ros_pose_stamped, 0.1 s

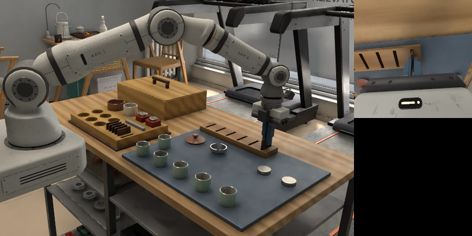R 665 -378 59, 0 0 -100, -3 -100 0, 5. Base. Camera -321 -987 554, 64 68 -35, 73 -68 2
pose: {position: {x: 0.6650, y: -0.3780, z: 0.0592}, orientation: {x: -1.000, y: 0.017, z: 0.002, w: 0.000}}
gripper: {position: 0.0048}
base: {forward: 0.0000, left: 0.0000, turn_left: 0.000}

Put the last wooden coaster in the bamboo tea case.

pose: {position: {x: 0.6652, y: -0.3780, z: 0.0779}, orientation: {x: -1.000, y: 0.017, z: 0.002, w: 0.000}}
gripper: {position: 0.0000}
